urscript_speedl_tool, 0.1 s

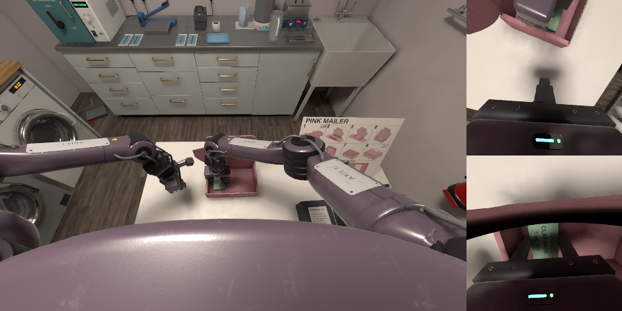R -66 763 297, 0 100 0, 100 0 3, 55. L -212 672 241, 14 99 0, 29 -4 -96, 0. Base. Head 0 60. Camera 785, 0 87 50, 100 0 0

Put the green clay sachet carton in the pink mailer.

speedl(in_tool([0.001, -0.005, 0.000, 0.00, 0.00, 0.00]), a=5) # right
rq_move(111) # right
speedl(in_tool([0.000, 0.000, 0.000, 0.00, 0.00, 0.00]), a=5) # left
rq_move(255) # left
set_base([0.000, 0.000, 0.00])
set_head([0.00, 0.00])
